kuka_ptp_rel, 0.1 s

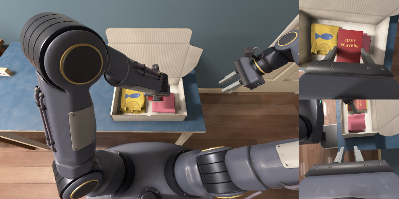R joints 80 14 65 102 -4 75 -105, 368 -304 270, 0 50 -87, 100 1 0, 30. L joints -51 42 -11 114 -54 30 87, 413 -32 139, 41 0 -91, -1 -100 -1, 74. Torso joints 521. Base. Head 0 60. Camera 39 -2 738, 50 0 -87, 0 -100 0

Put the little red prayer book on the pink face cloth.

L: PTP_REL {A1 -0.53, A2 1.41, A3 0.12, A4 -1.11, A5 0.23, A6 0.06, A7 0.62}
L: GRIP(67.6)
